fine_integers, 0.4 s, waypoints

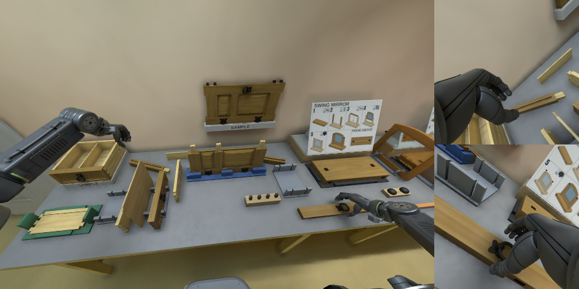R 374 -619 43, 6 14 -99, 100 0 6, 60, tips 12 3 105, 18 76 106, 4 75 105, -10 76 102, -23 75 92. L 637 347 289, -2 -4 -100, -100 8 2, 26, tips 13 -20 105, 18 -59 106, 3 -58 105, -10 -59 102, -23 -61 91. Base. Head -5 43. Camera 135 -8 715, 73 -7 -68, -9 -100 0
37427,-61871,4253,-21695,-21783,-2145,5986,1250,307,10459,1775,7616,10585,376,7490,10543,-1007,7568,10239,-2321,7518,9167,63723,34704,28927,20978,-22765,243,2623,1270,-1979,10458,1775,-5889,10566,288,-5835,10498,-1016,-5921,10184,-2293,-6062,9147,0,0,0,-908,7509

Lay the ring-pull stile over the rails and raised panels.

37451,-61818,1758,-21703,-21782,-2127,3824,1252,1114,10465,1772,6238,10588,379,6503,10550,-1007,6527,10244,-2281,6897,9146,63738,34717,28911,20903,-22693,347,2709,1272,-1990,10459,1770,-5927,10563,291,-5842,10495,-1014,-5927,10181,-2295,-6079,9148,0,18,2,-903,7507
